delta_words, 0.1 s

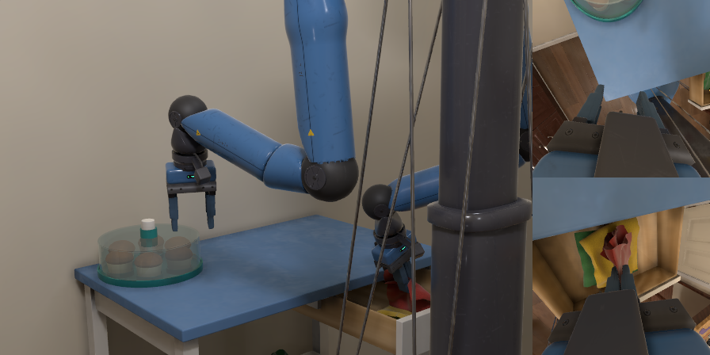R 296 591 1658, 31 91 27, 73 -41 54, 7. L -158 399 1516, -3 98 17, 99 0 17, 60. Base. Camera 1401, -1 20 98, 100 3 0

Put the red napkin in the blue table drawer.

R left 13 down 17 near 10 tipaway 1 tipright 1 close 1 L right 0
